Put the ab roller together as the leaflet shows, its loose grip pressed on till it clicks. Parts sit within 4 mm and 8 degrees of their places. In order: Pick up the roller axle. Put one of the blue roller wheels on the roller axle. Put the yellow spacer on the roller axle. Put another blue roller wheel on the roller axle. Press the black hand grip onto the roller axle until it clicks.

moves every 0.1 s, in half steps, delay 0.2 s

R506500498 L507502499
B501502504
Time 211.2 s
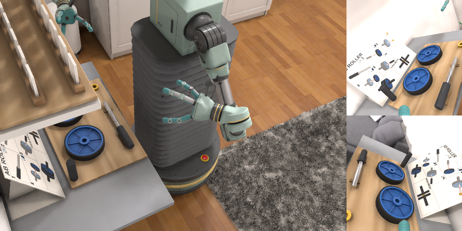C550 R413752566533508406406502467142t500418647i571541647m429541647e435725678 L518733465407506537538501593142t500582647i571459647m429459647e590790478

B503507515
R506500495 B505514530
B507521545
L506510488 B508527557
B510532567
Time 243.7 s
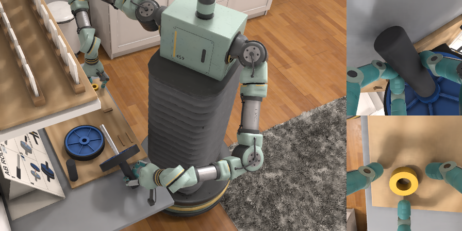C550 R435814550500600500401500488057t500463647i532518646m469518646e426715610 L487810433434563540436481426021t500528647i506488641m496487641e597776438

hold
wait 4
R504502502
hold
hold
hold
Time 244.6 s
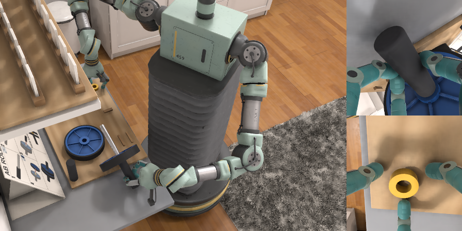C550 R435815550500600500401500488057t500463647i532518646m469518646e425715609 L487810433434563540436481426021t500528647i506488641m496487641e597776438

R508506507t500505500i497498501m503498501
R509506508t500513500i490494501m510495501
R509506508t500513500i490494500m510494500 Lt501468484i479518480m517520483
Rt500513500i488493500m511494500
Rt500509499i488493499m512492499
Ri495497499m511493499
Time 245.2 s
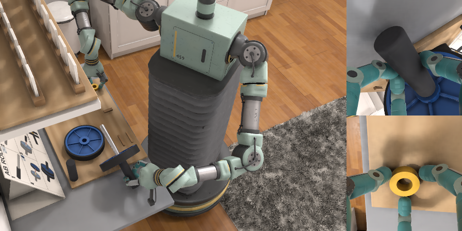C550 R435815551500600500401500488041t500474647i525514647m473516648e426715609 L487810433434563540436481426021t500528647i506488641m496487641e597776438

R507502499t500507497i492495496m509494496
R507496497499500498500t500518491i478487486m524486486
R509480485496500495500t500528483i466480474m535480474
R509462473491500492500t500530481i464479472m537479472
R514450450484498487500m536479473
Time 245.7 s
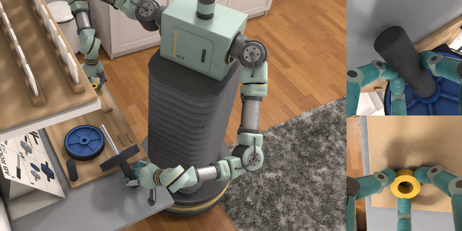C550 R435814550500600500401500488029t500480647i520511647m479513647e426715609 L487810433434563540436481426021t500528647i506488641m496487640e596776438

R515442429476498483500t500529482 Li481520482
R519440411470498478500
R518442401466500473500
R520444397465498472500
R519444395465498472500
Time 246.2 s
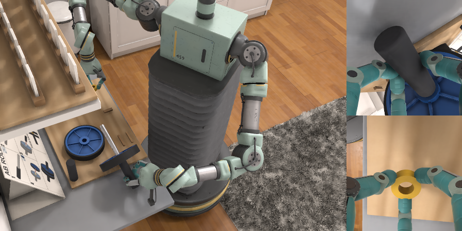C550 R437802536512598484401510486028t500481646i520511646m479513647e427713611 L487810433434563540436481426021t500528647i506488641m496487640e597776438

R522442396465498472500 Li480520481
R522444396465498472500
R522444396465498472500
R522444396465498472500
R524444396465498472500
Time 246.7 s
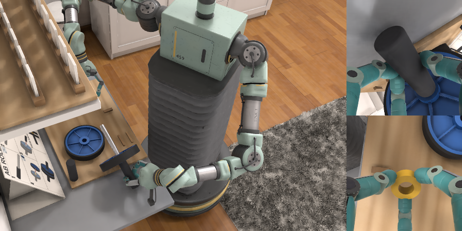C550 R441788511533585459406527480028t500481646i520511646m479513647e424716606 L487810433434563540436481426021t500528647i506488641m496487640e597776438

R524446396465500472500
R524450404467500475500
R519456415470500478500
R517468438478500485500e478520441
R513478459486500488500
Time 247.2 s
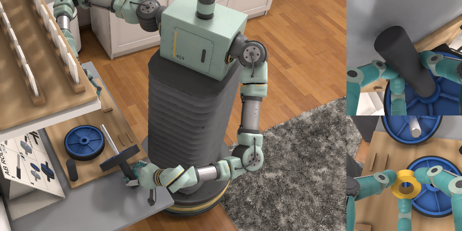C550 R445775488549562439413540470028t500481646i520511646m479513647e418720595 L487810433434563540436481426021t500528647i506488641m496487640e597776438

R511488478493500495500
hold
hold
hold
R515508493t500528483i464480472m535477472
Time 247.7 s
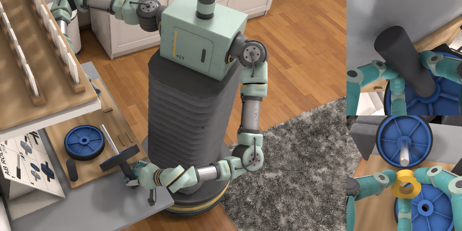C550 R446771480554553434416543466028t500481646i520511646m479513647e416722590 L487810433434563540436481426021t500528647i506488641m496487640e597776438

R522514485
R536526471
R541532462502500503500
R544534459504502502500
R540530463
R534524473t500523487i470483479m531482479
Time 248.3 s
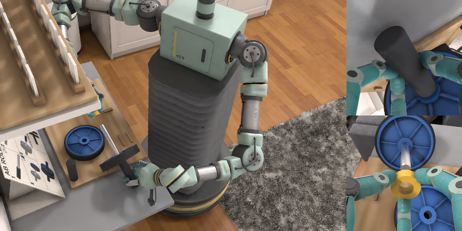C550 R449774477554553434416543466028t500481646i519511646m479512647e415724585 L487810433434563540436481426021t500528647i506488641m496487640e597776438

R530520476t500520490i473485483m527484483
R531522475503502500500
R538528467504504499500i473484483
R549536456506504498500
R556540448
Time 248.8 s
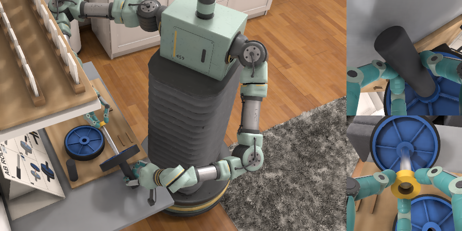C550 R455780469553553434416542466028t500481646i519512646m478512647e413727576 L487810433434563540436481426021t500528647i506488641m496487640e597776438

R559544445506504498500
R557542449
R550534460t500522488i472483481m529483480
R539522472t500523487i471482480m531482479
R527512486
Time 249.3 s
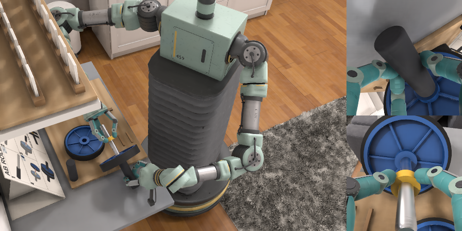C550 R464789458554553435416543466028t500481646i519511646m478512647e412731560 L487810433434563541436481426021t500528647i506488641m496487640e597776438

R520504497i470483480
hold
R517500502
hold
hold
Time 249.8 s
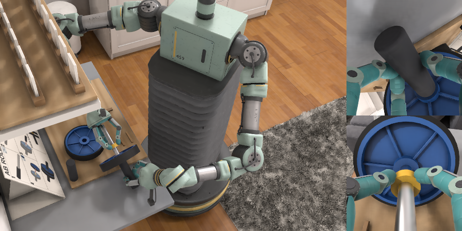C550 R467792454554553435417543466028t500481646i519511646m479513646e413733554 L487810433434563540436481426021t500528647i506488641m496487640e597776438

hold
R516500500
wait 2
R514500502t500518491i477486486m524486486
R512498503t500506498i491495497m509495497
R511496507t500499500i501500500m499500500
R506490513t500498500i502501500m498501500
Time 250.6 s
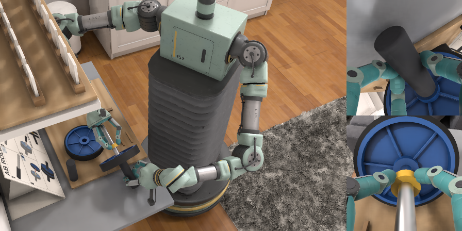C550 R467792454555553435417543465028t500481646i519511646m479513647e413733554 L487810433434563540436481426021t500528647i506488641m496487640e597776438

R491480527t500497499i502501499m498501499
R477466544t500496499i503502499m497502499
R459454561t500487500i510506500m490506500e500490577
R448450570507508499500t500480500i516509500m484509500e502480586
R431458568510512500500t500475500i521512500m479512500
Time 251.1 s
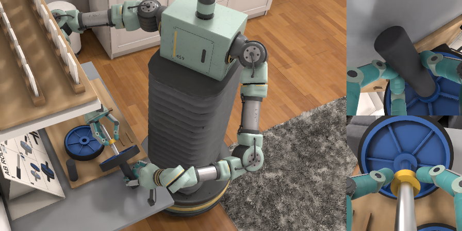C550 R464789459554553435416543466036t500476646i522513646m476514646e412731561 L487810433434563541436481426021t500528647i506488641m496487640e597776438

R418470561514516499500t500474500i523513500m477513500
R402488550520522499500t500474500i524514500m476513500
R392502541524528498500t500474500i524514499m476513499
R387512534527532499500t500474498i524514497m477513496
R390514532527532499500t500475493i523514492m477513490
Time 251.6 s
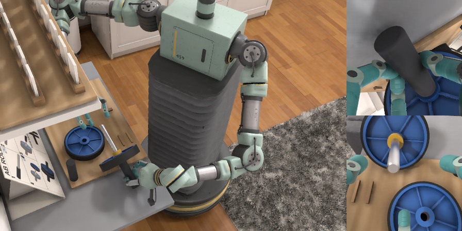C550 R448780472549556434414544473095t500445647i547527647m451529647e414724581 L487810433434563540436481426021t500528647i506488641m496487640e597776438

R412514527529534498500t500477488i520512488m480512487
R439514520529534498500t500486491m488507491
R478514507530534499500t500492494
R510516500530534499500
R535516493532534498500
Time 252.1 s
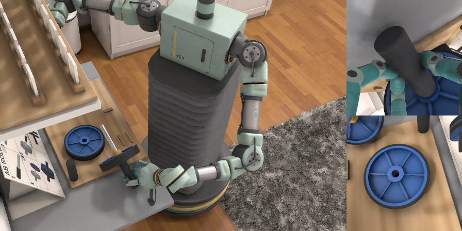C550 R422783480534569436413549507142t500403637i583548637m415549636e416722587 L487810433434563540436481426021t500528647i506488641m496487640e597776438

R545518492532536498500
R545516489530536499500e484500428
R545516489530536499500e485502427
R545516489530536499500e486500422
R547518491530536496500e489510419
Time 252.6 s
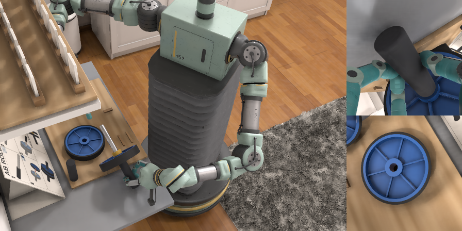C550 R425787479519583447420545541142t500400634i586550635m413550635e414721581 L487810433434563540436481426021t500528647i506488641m496487640e597776438

R544516491526534497500e492506422
R541514493524530498500e494506428
R532510495519522498500e496506444
R525508496514514499500
hold
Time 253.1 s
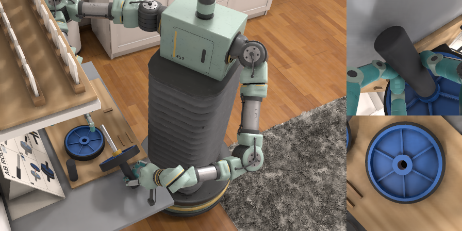C550 R433791477508592461436535569142t500400634i586550635m413550635e412720567 L487810433434563540436481426021t500528647i506488641m496487640e597776438

R511502501
hold
hold
hold
hold
hold
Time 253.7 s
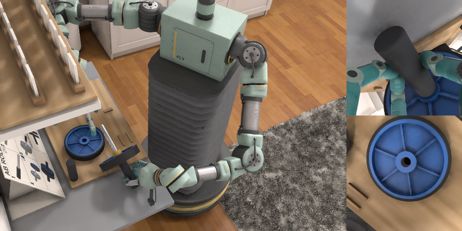C550 R435792476507594466441531575142t500400634i586550635m413550635e411720562 L487810433434563540436481426021t500528647i506488641m496487640e597776438

R510500503
hold
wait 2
R507512497506500501500
R508524491512500503500
R512546480525500506500
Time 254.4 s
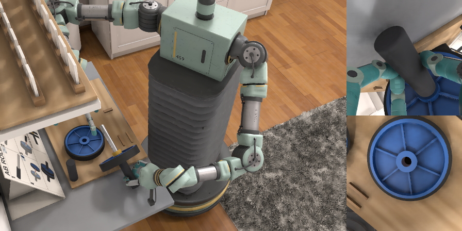C550 R435791476507594466441531575142t500400634i586550635m413550635e411720562 L487810433434563540436481426021t500528647i506488641m496487640e597776438

R512562473533500507500
R513574472539500507500
R513576477539500507500
R510568487532500508500
R508556494522500505500
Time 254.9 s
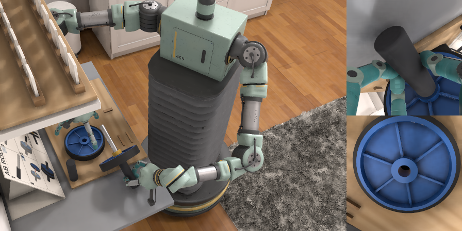C550 R436803472503599487440512579142t500400634i586550635m413550635e413722546 L487810433434563540436481426021t500528647i506488641m496487640e597776438

R506540501511500504500
R507526505 Li480519481
hold
R505504503
hold
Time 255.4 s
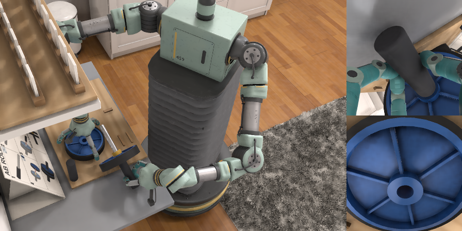C550 R436814471500600500440500580142t500400634i586550635m413550635e416726533 L487810433434563541436481426021t500528647i506488641m496487640e597776438

hold
hold
Rt500508506i493496506m507496506
R507502502t500512509i490494509m510494509
R507502502t500511508m511494508
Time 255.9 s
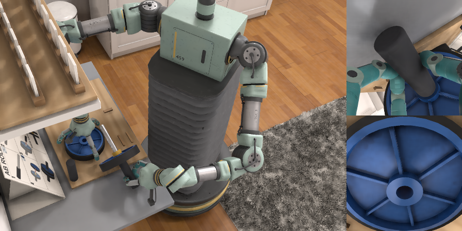C550 R436814471500600500440500580142t500400635i586550635m414550635e416726533 L487810433434563540436481426021t500528647i506488641m496487640e597776438

Rt500511507i490494508m511494508
Rt500510504i494497503m507496503
Rt500503501i496498502m502499501
Rt500508502i480488508m518490507
Rt500521505i462478509m536479509
R505494503t500532506i449471507m550471507
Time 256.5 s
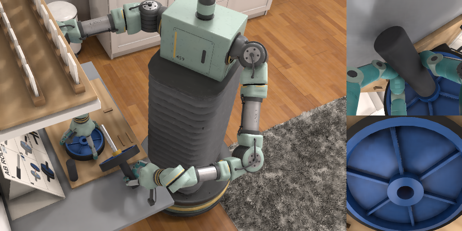C550 R437814471500600500440500580142t500414644i578545642m423544643e416726533 L487810433434563540436481426021t500528647i506488641m496487640e597776438

R505484503m548473507
R501464504496496498500t500533507i453474507
R495442507490490497500t500532507m547476506
R487422513482484497500
R479410519476478496500
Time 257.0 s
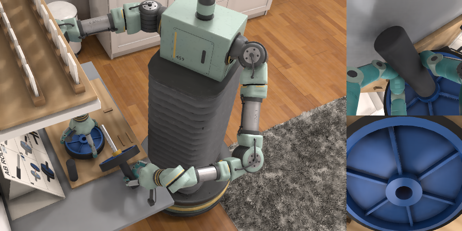C550 R436810471500600499439501579142t500415644i574542644m426541644e416725534 L487810433434563541436481426021t500528647i506488641m496487640e597776438

R475402523472474497500
R472402522469470497500
R475404520469470497500
R479412519468470495500
R494428515468470495500
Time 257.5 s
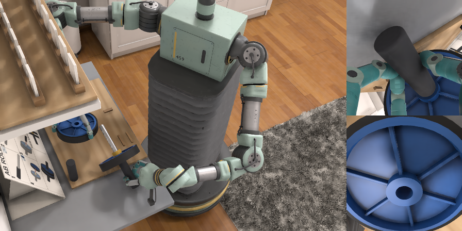C550 R431792474504598481427516567142t500415644i574542644m426541644e412717552 L487810433434563540436481426021t500528647i506488641m496487640e597776438

R506448511468468495500
R523470507471468495500
R535484505471470495500t500533507i454474507
R542494505469470494500
R547498504468470495500
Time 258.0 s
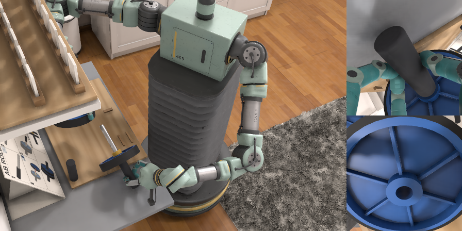C550 R428777476515590459415533541142t500415644i574542644m426541644e412716571 L487810433434563540436481426021t500528647i506488641m496487640e597776438

R545498502468468495500
R548498503468470495500
R545500502468470495500
R545500502468470495500
R544500501468468495500t500534507i455473507m546474507
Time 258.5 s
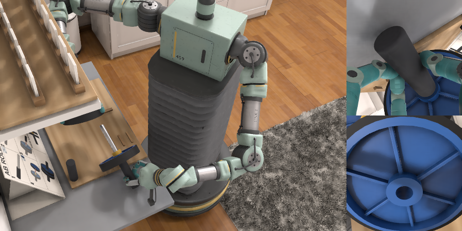C550 R438776476531575442410543507142t500415644i574542644m426542644e414719580 L487810433434563540436481426021t500528647i506488641m496487640e597776438

R544498501468470495500
R541498500471472495500
R538498500476476496500
R530500499483482498500
R523500500489488499500
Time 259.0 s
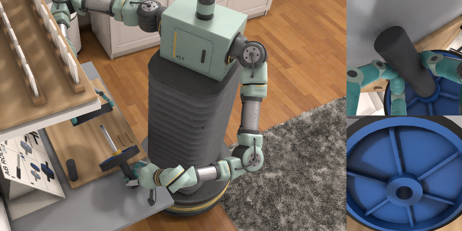C550 R446775476549558435414544475142t500415644i574542644m426541644e415722585 L487810433434563540436481426021t500528647i506488641m496487640e597776438

R516500500
hold
hold
R508500501501500502500
hold
Rt499534507i456473507
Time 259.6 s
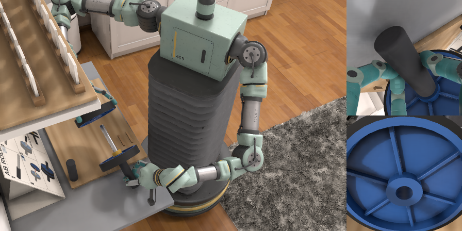C550 R449774476554552434417543466142t500415644i574542644m426541644e415724585 L487810433434563540436481426021t500528647i506488641m496487640e597776438

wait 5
R512508496
R517514489e492510461
R525520483
R527522476t499535507i457473507m545474507
R528522478
R525518480
R520512487
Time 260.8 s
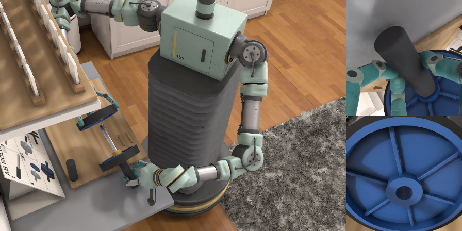C550 R451777473554552434417543466142t500415644i574542644m426541644e414724581 L487810433434563540436481426021t500528647i506488641m496487640e597776438

R517508492
hold
R512502498
hold
hold
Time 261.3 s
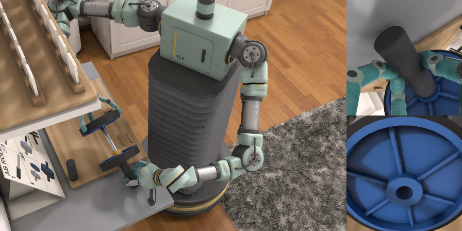C550 R454780470554552434417543465142t500415644i574542644m426541644e413725577 L487810433434563540436481426021t500528647i506488641m496487640e597776438

hold
R515504496
R521510488t499536507i458473507
R531520475504502499500
R540528463
R548536454506504498500
R551538452
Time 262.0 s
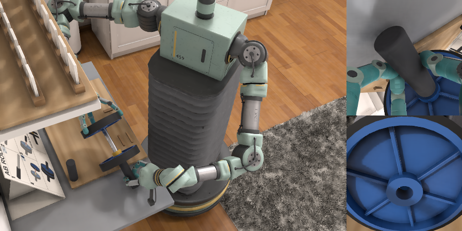C550 R456782468554552434417543465142t500415644i574542644m426542644e413726574 L487810433434563540436481426021t500528647i506488641m496487640e597776438

R552536453505504496500
R550532457
R545526467
R534518475
R526506487t499536507m544473507
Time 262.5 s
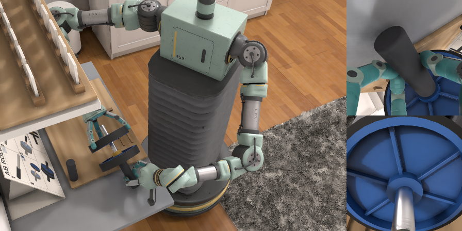C550 R464790458556551434418544465142t500415644i574542644m426542644e412730558 L487810433434563540436481426021t500528647i506488641m496487640e597776438

hold
hold
hold
Rt499527507i469480508m533479508
R516498500t500509503i490493505m511493505 Li479518481
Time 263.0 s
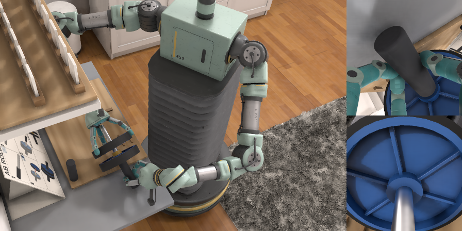C550 R466792455556551434418544464142t500415644i574542644m426542644e413730553 L487810433434563540436481426021t500528647i506488641m496487640e597776438

Rt500499500i501500500m499500500
R514498502t500498500i501501499m499501500
R511494507t500498499i501501498m499501500
R504488515t500497499i502501498m499501500
R494478528t500489492i512507491m492505493 Lt501468484i481520482
R486472537t500491494i511506493m493505494 Lt501468484
R486472534506504501500t500495497i506504496m495504496 Lt501468484
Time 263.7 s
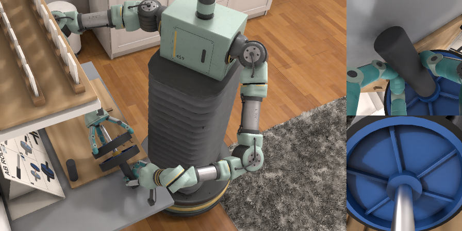C550 R466792455556551434418544464142t500412643i577544642m422544642e412730555 L487810433434563540436481426021t500528647i506488641m496487640e597776438

R493480526t500501500i499500500m499501499
R501490514i496498503
hold
Rm501500500
hold
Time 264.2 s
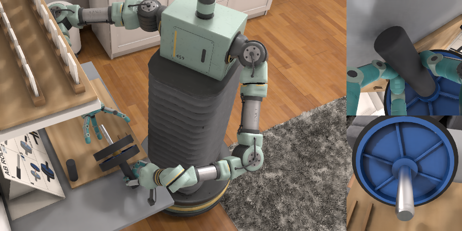C550 R460786462555552434417543464142t500404637i585549636m416548637e412729565 L487810433434563540436481426021t500528647i506488641m496487640e597776438

hold
R506494508t500502502i496498503m503498503
R498488517t500510507i489494508m509494507
R483474527504504502500t500510507i489494508m509494507
R472466530507502505500t500511507i489494506m510494507
R465458517510500513500t500509504i488493503m510495504
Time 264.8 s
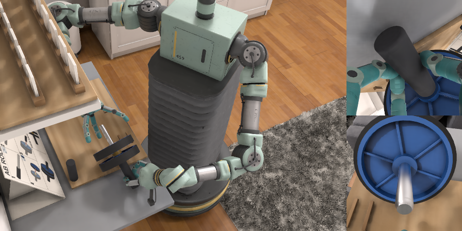C550 R459786463555552434417543465142t500407640i580546641m420546640e412729567 L487810433434563540436481426021t500528647i506488641m496487640e597776438

R463458499515496522500t500508502i489494501m510495502
R465462469517494530500t500506500i490494499m510494500e492470442
R466466445520492538500t500505500i491495500m510494500
R469468433520492541500t500507500i490494500m510494500
R468470428521492542500t500510500i490494500m510494500
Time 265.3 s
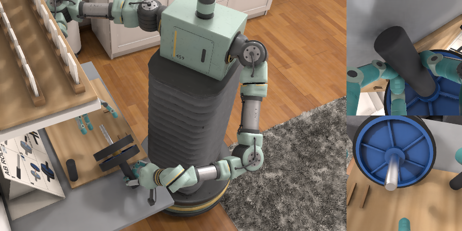C550 R450777465550561439413536465132t500423647i561535647m436537647e412723570 L487810433434563540436481426021t500528647i506488641m496487640e597776438

R469478430521492542500t500509500i490494500m510494500
R469486430521492542500t500509500i490494500m510494500
R469504433521490542500t500508500i490494500m510494500
R469520433520490541500t500509500i490494500m510494500
R473534437517492537500t500509500i490494500m510494500
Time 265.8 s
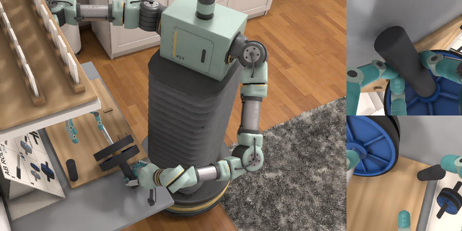C550 R440772450531582452408513463100t500436647i547527647m451528647e412711548 L487810433434563540436481426021t500528647i506488641m496487640e597776438

R476538445515494534500t500510500i490495500m510494500e534504396
R484532461513496526500t500509500i495498500m509495500e531510417
R491522476509496518500t500509500i496498500m505498500
R500510490t500511500m504498500
R502506499501500504500i499499500m501500500
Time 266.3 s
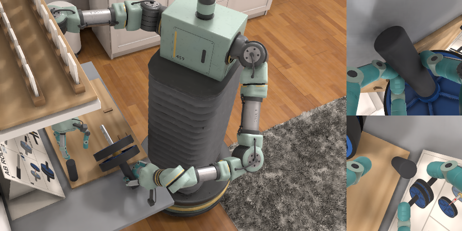C550 R433778437511593465410495458071t500449647i533519647m464520647e419705526 L487810433434563541436481426021t500528647i506488641m496487640e597776438

R505500503t500508498i489493497m512493497
Rt500504500i499500500m501499500
Rt500507498i493496498m507496498
R508502501501500502500t500501500i505503501m495503501
R509512495506500501500
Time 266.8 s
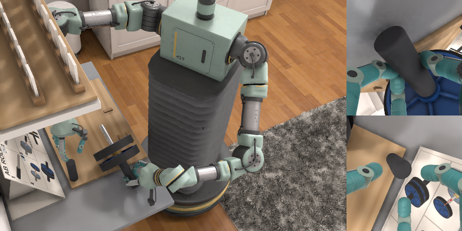C550 R431780434507594467410491456048t500463646i526515646m474515646e420704524 L487810433434563540436481426021t500528647i506488641m496487640e597776438

R509528493512500503500t500498501
R510550487522500505500
R512568486531500506500
R511580488537500508500
R511584494537500508500
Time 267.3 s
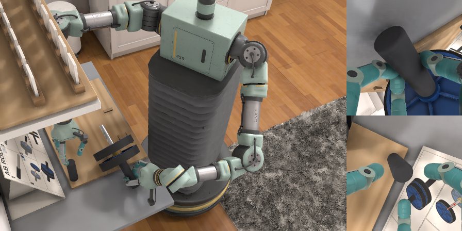C550 R431783433506596471411492456054t500464646i530518647m470518646e422705518 L487810433434563540436481426021t500528647i506488641m496487640e597776438

R511584501532500508500
R513580507522498505500
R516572510512498503500
R518560513
R521544514
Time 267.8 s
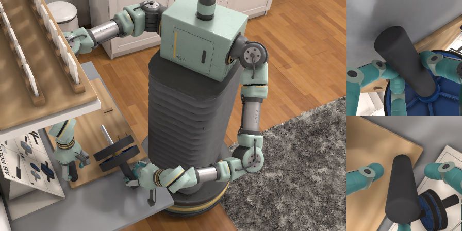C550 R432803431500600498411499455055t500464647i531518647m469518646e433714501 L487810433434563541436481426021t500528647i506488641m496487640e597776438

R526528513502494499500
hold
hold
R530504512
hold
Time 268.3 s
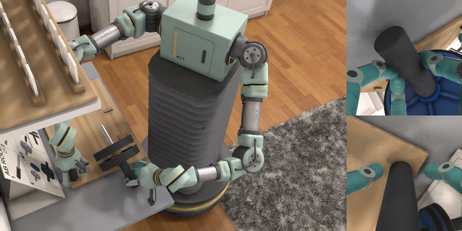C550 R430811431499600499410499456055t500464647i531518647m469518646e435720499 L487810433434563540436481426021t500528647i506488641m496487640e597776438

hold
R530504515t500504500i497498500m503498500
R532506518t500512500i490494500m510494500
R532506518t500512500i490494500m510494500
R531504516t500512500i490494500m510494500
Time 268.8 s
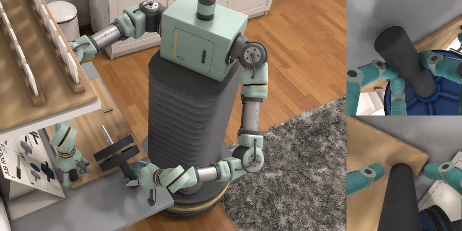C550 R431812431500600499410499456051t500467647i529517647m471517647e435720499 L487810433434563541436481426021t500528647i506488641m496487640e597776438

Rt500512500i489494500m511494500
Rt500504500i496498500m504498500
R524500511t500508496i488493494m511494494
R522496511t500516490i478486485m522487485
R518482513500496497500t500520488i474484481m525485482
